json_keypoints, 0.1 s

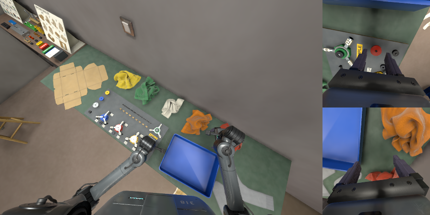R 299 -330 144, 0 0 -100, 100 0 0, 94. L 238 75 69, 0 0 -100, -87 50 -1, 51. Base. Camera 216 4 869, 36 2 -93, 7 -100 0
{"right": {"points": [299.8, -330.2, 263.8, 242.5, -330.1, 143.9, 356.5, -330.5, 143.6]}, "left": {"points": [237.5, 75.6, 188.7, 207.0, 92.9, 68.5, 268.9, 57.3, 68.8]}, "base": [0.0, 0.0, 0.000]}

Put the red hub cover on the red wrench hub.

{"right": {"points": [299.7, -330.1, 263.7, 242.4, -330.0, 143.9, 356.4, -330.4, 143.6]}, "left": {"points": [237.4, 76.5, 183.7, 206.9, 93.9, 63.5, 268.9, 58.3, 63.8]}, "base": [0.0, 0.1, 0.000]}
